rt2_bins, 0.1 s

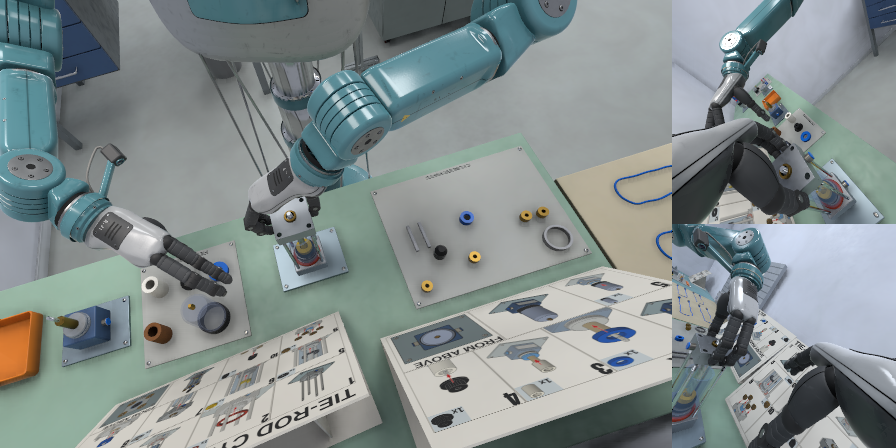R 524 -1 203, 4 47 -88, 44 78 44, 96, tips 15 -12 123, 21 106 124, 4 106 125. L 428 101 181, 0 0 -100, -41 91 0, 54, tips 16 -11 124, 24 -80 125, 7 -80 125. Base. Camera 658 256 669, -42 -15 -90, -14 99 -10

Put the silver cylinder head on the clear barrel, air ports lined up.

0 128 128 128 128 128 128 0 128 128 128 128 128 128 128 128 128 128 128 127 128 128 128 151 128 128 128 128 128 128 128 128 128 128 128 128
